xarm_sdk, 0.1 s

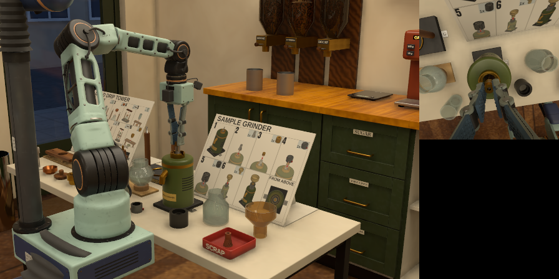R 473 220 231, 0 0 -100, 9 -100 0, 15. Base. Camera -605 -959 656, 70 67 -26, 69 -72 0
arm.set_servo_cartesian([473.3, 219.6, 231.4, -179.9, -0.3, 5.1])
arm.set_gripper_position(91)
base.move(0.0, 0.0, 0.0)

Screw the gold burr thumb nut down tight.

arm.set_servo_cartesian([473.4, 219.6, 231.4, -180.0, -0.4, 4.9])
arm.set_gripper_position(55)
base.move(0.2, 0.1, 0.0)
